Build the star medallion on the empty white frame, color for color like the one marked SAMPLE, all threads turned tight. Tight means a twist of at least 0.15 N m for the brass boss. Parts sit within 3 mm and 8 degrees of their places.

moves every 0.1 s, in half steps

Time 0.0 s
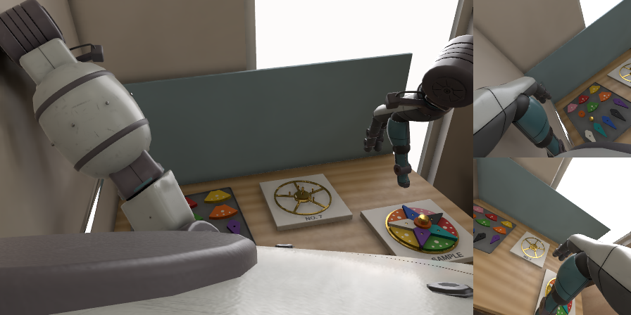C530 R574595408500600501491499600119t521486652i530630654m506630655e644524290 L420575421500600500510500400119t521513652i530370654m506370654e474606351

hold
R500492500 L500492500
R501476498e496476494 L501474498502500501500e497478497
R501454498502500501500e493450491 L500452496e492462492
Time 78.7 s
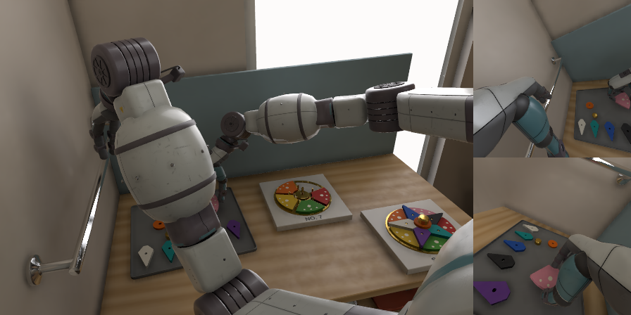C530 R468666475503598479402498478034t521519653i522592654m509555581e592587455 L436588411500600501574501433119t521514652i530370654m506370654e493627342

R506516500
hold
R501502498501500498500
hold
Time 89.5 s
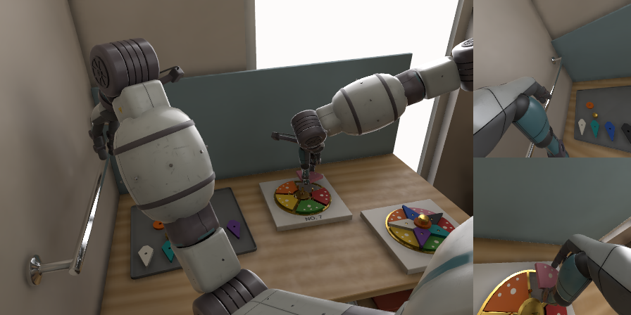C530 R552660498501600501544498590034t521520653i522592654m509556580e646562459 L436589411500600501574500433119t521514652i530370654m506370654e492627342

hold
hold
hold
hold
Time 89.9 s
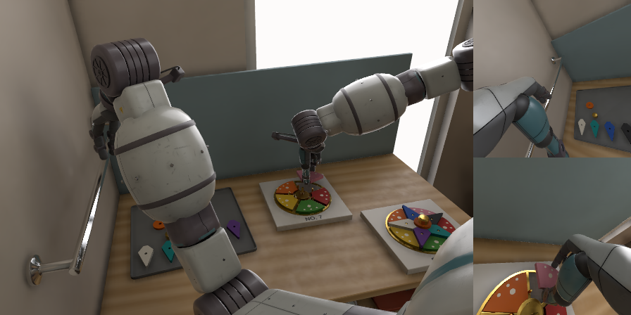C530 R552660498501600501544498590034t521520653i522592654m509556580e646562459 L436589411500600501574501433119t521514652i530370654m506370654e492627342

R497498501
hold
Rt501506500
hold
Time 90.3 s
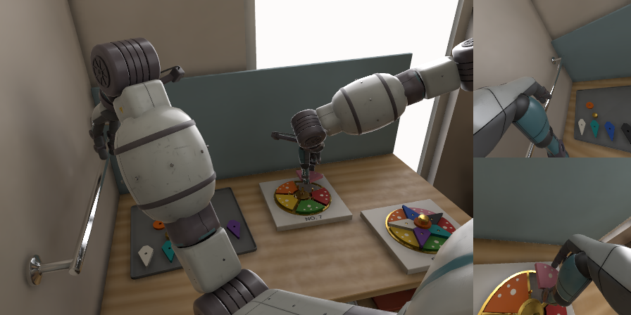C530 R552659498501600501544498590034t521519653i522592654m509556580e645561459 L436588411500600501574501433119t521514652i530370654m506370654e492627342

hold
R504520502
R506538502
R506542500500502500500
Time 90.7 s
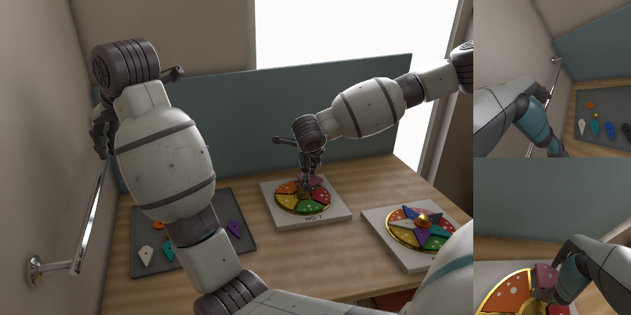C530 R553664498501600501544499590034t522519654i522592654m509556580e645563459 L436589411500600501574501433119t521514652i530370654m506370654e492627342

R502528501
R499514502
R500506500
hold
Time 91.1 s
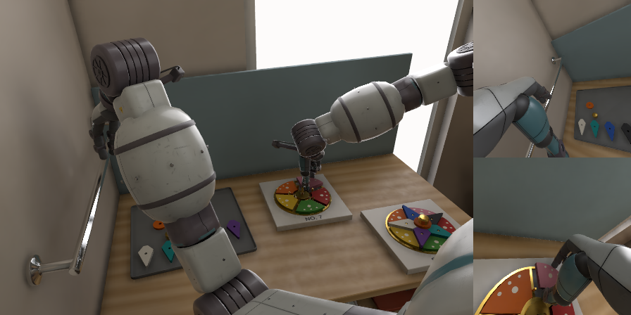C530 R553667499501600501545498589034t522519654i522592654m509556580e644565459 L436588411500600501574501433119t521514652i530370654m506370654e492627342

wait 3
Rt501503500i500497500
R500500500t501500500i500500501
Rt500499500i500501500
hold
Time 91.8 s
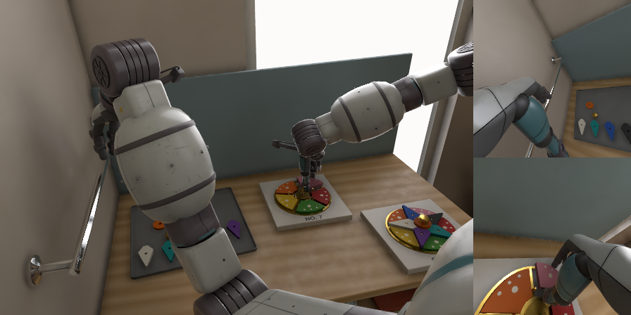C530 R553667499501600501545498589035t522519654i522593655m509556580e644565459 L436589411500600501574501433119t521514652i530370654m506370654e492627342

Rt500499500i500501499
Rt500498500i500501500
Rt500497500i500502500
hold
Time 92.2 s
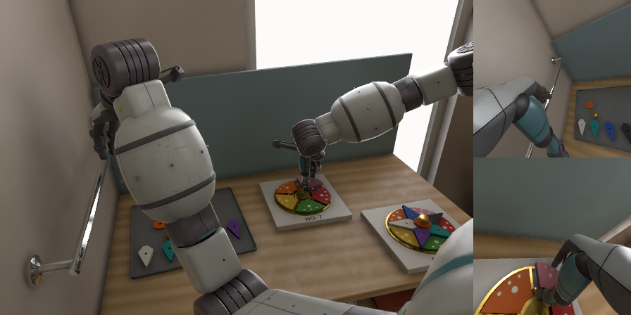C530 R553667499501600501545498589037t522518654i522595654m509556580e644565459 L436589411500600501574501433119t521514652i530370654m506370654e492627342

Rt500497500
Rt500496500
R500496500495500502500
R501492503486500507500
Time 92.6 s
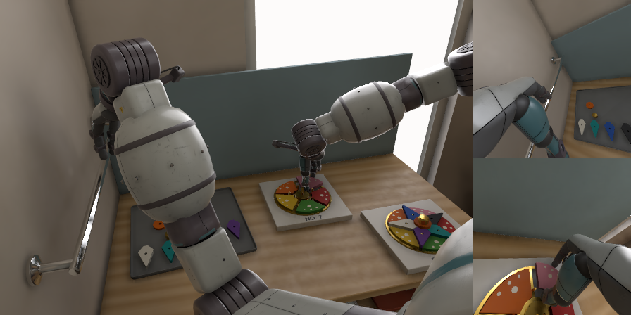C530 R553667499501600500545500589038t522517654i522596654m509556580e644564459 L436589411500600501574501433119t521514652i530370654m506370654e492627342

R500492500485500509500t499497500i500501500m500500501
R498496495491500505500t500502500m500499506
R494500489t500503499i500501500m500499509
R491500485i500501500m500499509
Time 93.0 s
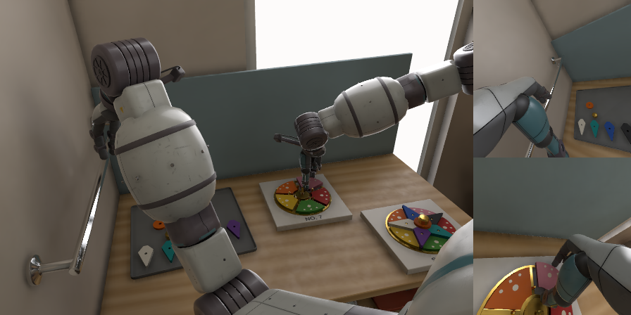C530 R552666498497600493545507589039t522516654i522597654m509554586e646564458 L436588411500600501574501433119t521514652i530370654m506370654e492627342

R491500485t500502500e492494503
R491500485
R493500491
hold
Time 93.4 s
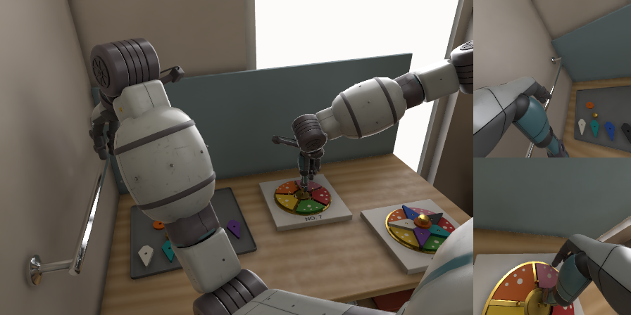C530 R551666495497600494545507589036t522519653i522597654m509554591e645563459 L436589411500600501574501433119t521514652i530370654m506370654e492627342

hold
Rt500497500
hold
R501500498500500500500t500496500
Rt500495500
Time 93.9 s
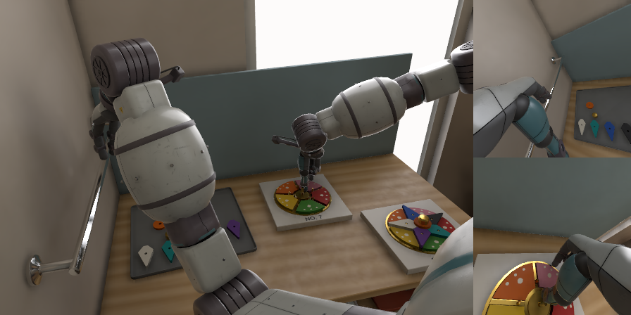C530 R551666495497600493545508589035t522520653i522597654m509554591e645563459 L436589411500600501574501433119t521514652i530370654m506370654e492627342

R500490500
R501470503505500498500t499495500
R501446503509500495500t499495500
R500430500514500493500t500499500
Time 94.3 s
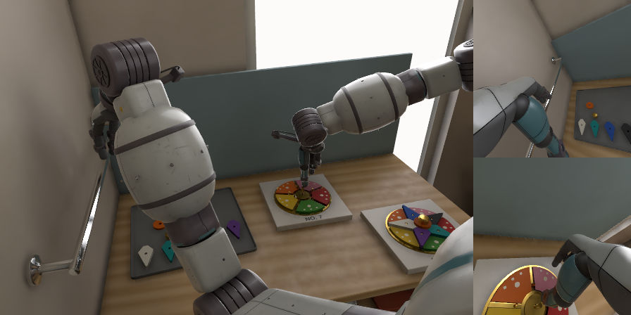C530 R551658495498600497545503589040t521515653i522597654m509554591e646562459 L436588411500600501574501433119t521514652i530370654m506370654e492627342

R498438499512500492500t500502500m500500501
R498466499
Rm500500501
R500504500500500500500m500500501
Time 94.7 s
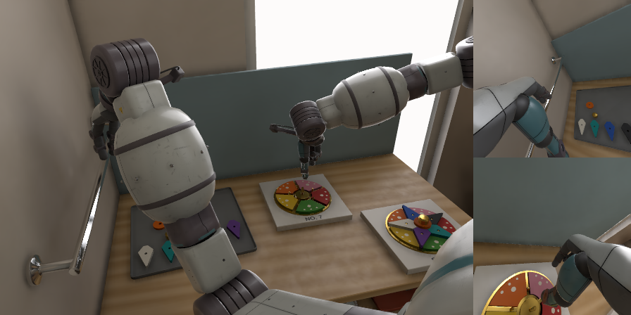C530 R551652495501600501545498589038t521517653i522597654m509554592e646560459 L436589411500600501574500433119t521514652i530370654m506370654e492627342

R500502500t500501500
hold
hold
hold
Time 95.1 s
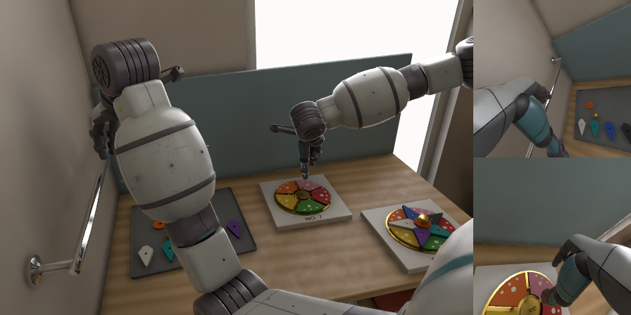C530 R551652495501600502545498589037t521518653i522597654m509554593e647560459 L436588411500600501574501433119t521514652i530370654m506370654e492627342

R502500501
hold
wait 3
Rt500497500i499505501
Rt500487502i499516502
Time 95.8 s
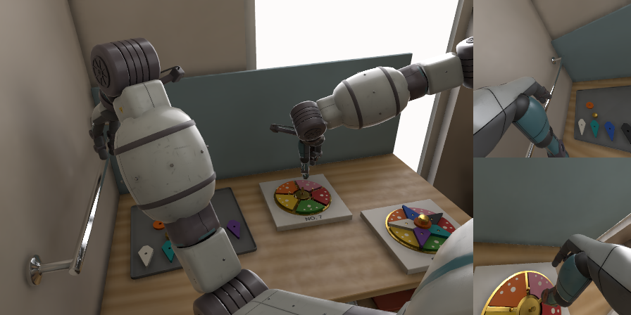C530 R551652495501600502545498589038t521518653i522598655m509554593e647560459 L436588411500600501574501433119t521514652i530370654m506370654e492627342

Rt500477501i500525500
Rt501476499i501524498
Rt501481497i501516497
Rt500490497
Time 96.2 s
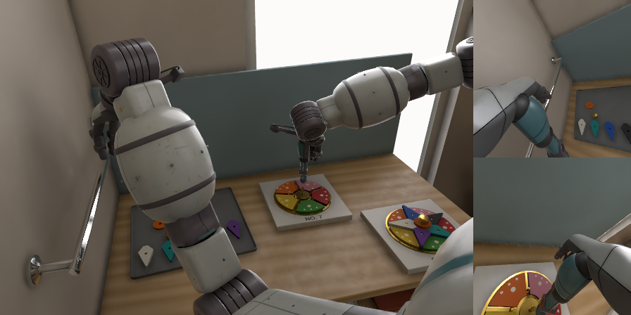C530 R551652495501600502545498589079t522491653i522627654m509554593e647560459 L436589411500600501574501433119t521514652i530370654m506370654e492627342

hold
hold
R488502488500482500500t500506502i500493502e500492500
R473504478500464500500t500510502i500489502
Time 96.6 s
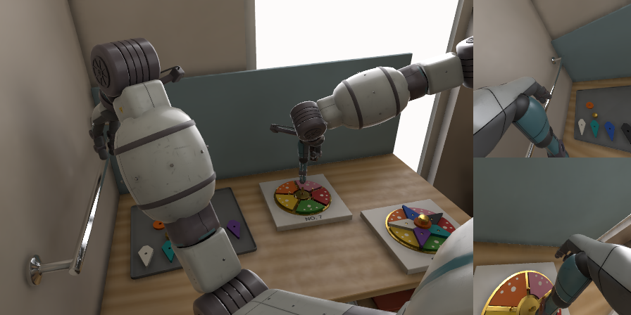C530 R551652495501600502545498589085t521486652i522629653m509554593e647559459 L436589411500600501574501433119t521514652i530370654m506370654e492627342

R458504467500450500500t500512501i500487501
R453506463500442500500t500512500i500489500
R447506460499436502500t500509500i500490500
R445506460499434502500t500509500i500490500e515496495
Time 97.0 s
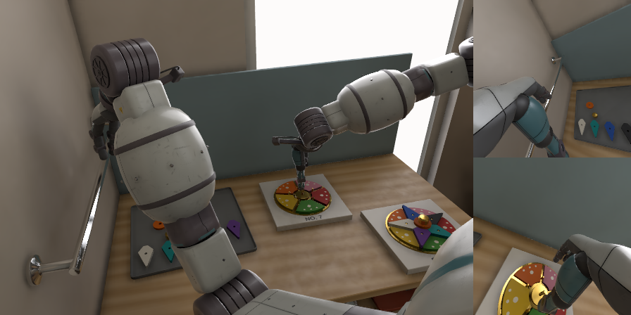C530 R543653488501600502509498600062t522501653i522613655m509554593e649559458 L436589411500600501574501433119t521514652i530370654m506370654e492627342

R444506459499432502500t500509499i500490495e512494497
R443506456501430503500t500510495i501490489e510494498
R443508456498430504500t501510489i502491485e507498499
R443508456498430504500t502510485i502491486e503498499
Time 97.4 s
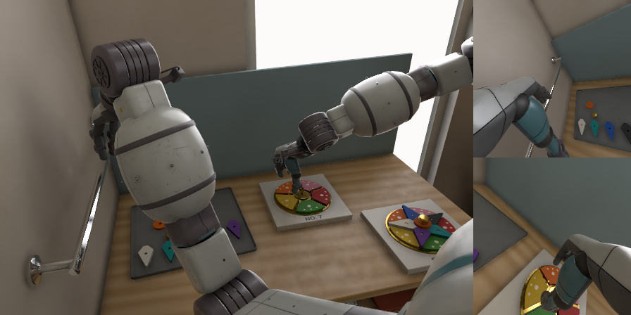C530 R530655479500600503457498590039t522516649i523597644m509554593e650558458 L436589411500600500574500433119t521514652i530370654m506370654e492628342

R442506458498432504500t502507487i501496492e497496501
R443506456498432504500t501505490i501496496e488492503
R443508456499430502500t500505495i500497499
R442506458498430504500
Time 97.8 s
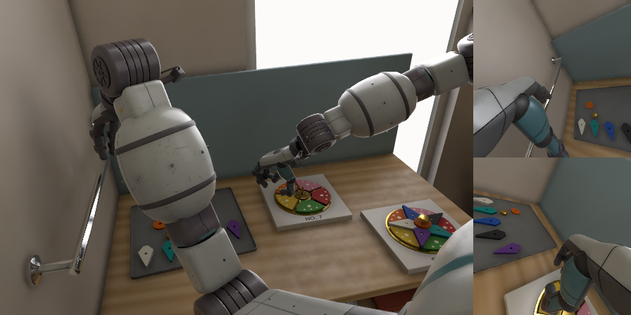C530 R520656471499600502423498564029t524523635i525591635m509554593e647557459 L436589411500600500574500433119t521514652i530370654m506370654e492627342

R443506456497430503500t500503499
R443508456497432501500t500498502i500499500e442470514
R448508463497440501500t501501501i501496499m500500499e433462515
R453508467497448501500t500501500i500500499m500501500e432462512
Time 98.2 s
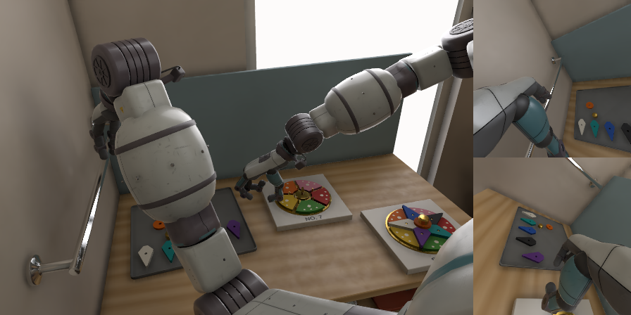C530 R507658461498600501401497516025t524525635i525588635m509554593e636552461 L436588411500600501574501433119t521514652i530370654m506370654e492627342

R460512472497454501500i500501500
R462518473499456502500t500501499m500500501e443502506
R463526474499456502500e459540504
R470540474497462501500e473570502
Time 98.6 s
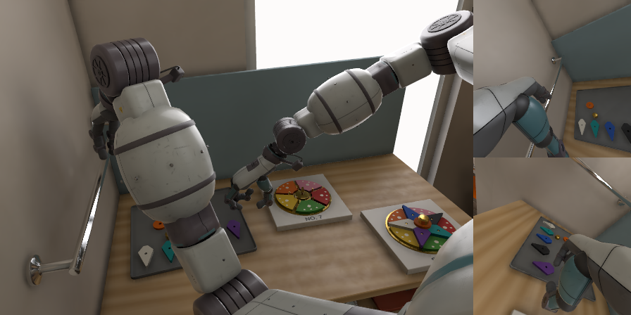C530 R500661455497600500401497488024t524527634i525589635m509555593e625552463 L436588411500600501574501433119t521514652i530370654m506370654e492627342

R478552484497474501500e481570499
R490548493499488502500
R497526497
hold
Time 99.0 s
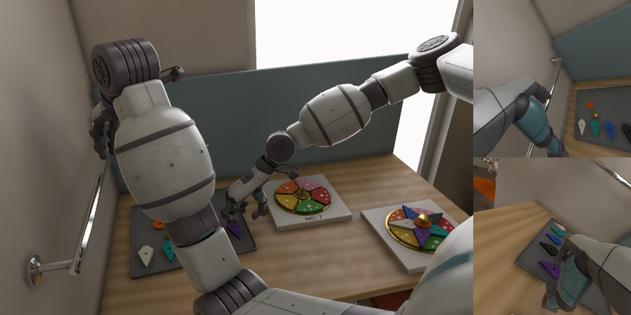C530 R496670453497600499404496473024t524527634i525589635m509554593e621562463 L436588411500600501574501433119t521514652i530370654m506370654e492627342

R501500498
R500500500500498500500
R500502500
hold
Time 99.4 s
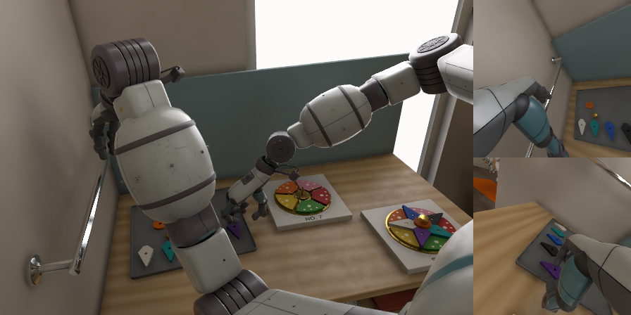C530 R496670452497600499404496472024t524527634i525589635m509554593e621563462 L436589411500600501574501433119t521514652i530370654m506370654e492627342

hold
R498512506
R494524508
R494530508
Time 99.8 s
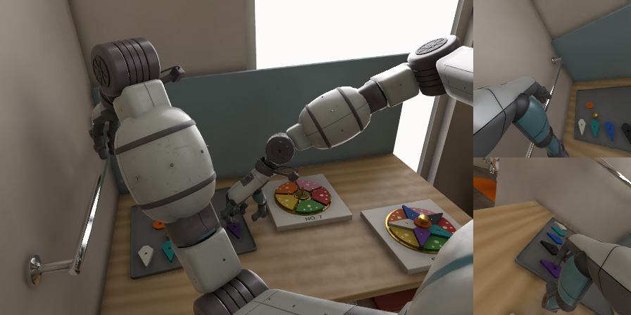C530 R495672453497600499404496472024t524527634i525589635m509554593e620564462 L436588411500600501574501433119t521514652i530370654m506370654e492627342

R496524505
R499514502
R502508501
R502504501
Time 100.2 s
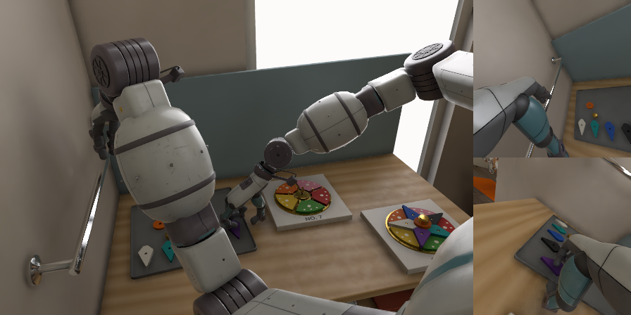C530 R495675454496600499404496472024t524527634i525589635m509554593e619567462 L436588411500600501574501433119t521514652i530370654m506370654e492627342

R496504505
R489504511
R485502515
R483502519
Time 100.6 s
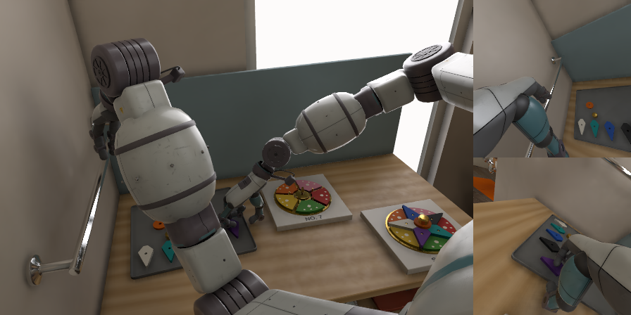C530 R494676455496600498404496472023t524527634i525588634m509554593e618568462 L436589411500600501574501433119t521514652i530370654m506370654e493627342

R481502518i499501502
R481502518i499502502e478502500
R481504518
R486504513
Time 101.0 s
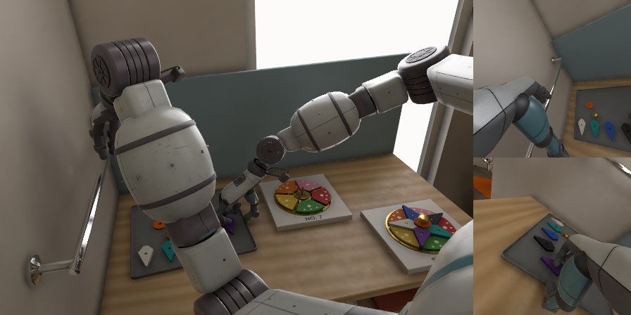C530 R490675458496600498404496472023t524527634i525588635m509554593e615569462 L436588411500600501574501433119t521514652i530370654m506370654e493627342

R490504509
R488494502
R483486495i499503501
R469486487
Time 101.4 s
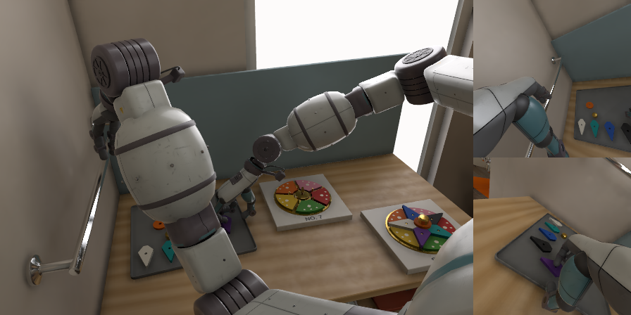C530 R487674459496600498404496472024t524527634i525590636m509554593e613569462 L436589411500600500574501433119t521514652i530370654m506370654e492627342

R461494484i500500499
R471500488i500498499
hold
Ri500499500
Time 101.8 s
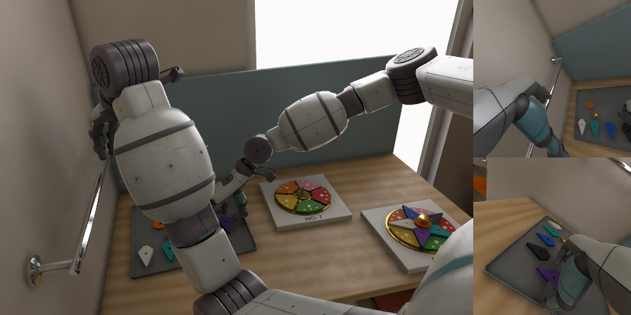C530 R481673457497600499404497472024t524527634i525589635m509554593e608568462 L436589411500600501574501433119t521514652i530370654m506370654e492627342

hold
hold
hold
R497500501500502500500
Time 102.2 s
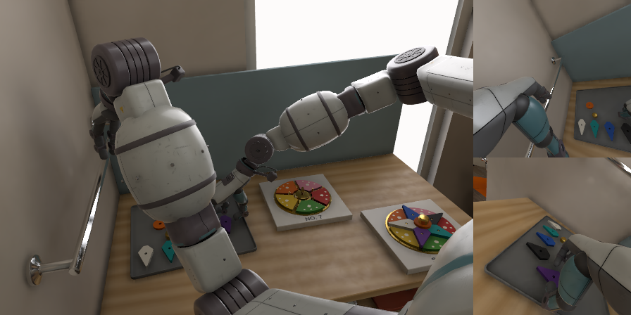C530 R482673457496600499404496472024t524527634i525589635m509554593e608568462 L436588411500600501574501433119t521514652i530370654m506370654e493627342

R494502504500504500500
R497508503500504500500
R499518502e491500501
R502524501e491504501
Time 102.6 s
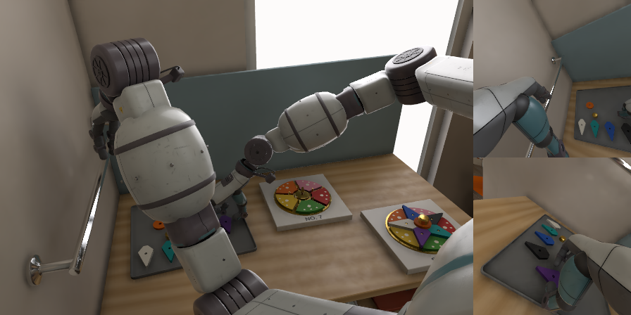C530 R481674458497600499403496474024t524527634i525589635m509554593e607568462 L436588411500600501574501433119t521514652i530370654m506370654e492627342

R500522500e492508499
R498512499e496508498
Re499504497
hold
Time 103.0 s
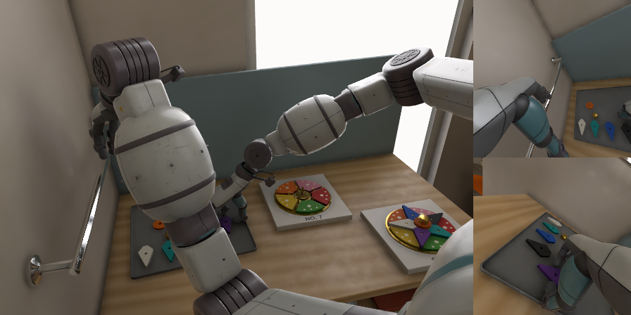C530 R481677458497600499403497474024t524527634i525589635m509554593e606569461 L436589411500600501574501433119t521514652i530370654m506370654e492627342

hold
Rt500502500i500498500
Rt500506500i500495500
hold
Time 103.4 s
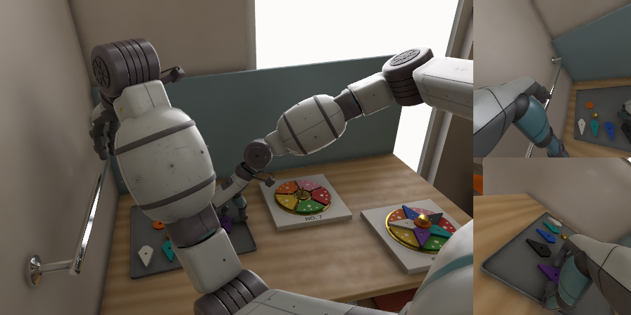C530 R481677458497600499403497474022t524528634i525587635m509554593e605569461 L436589411500600501574501433119t521514652i530370654m506370654e493627342

Ri500495500
Ri500495500
Rt500499500i500498500
R502504501t500498499i500499499m500500498
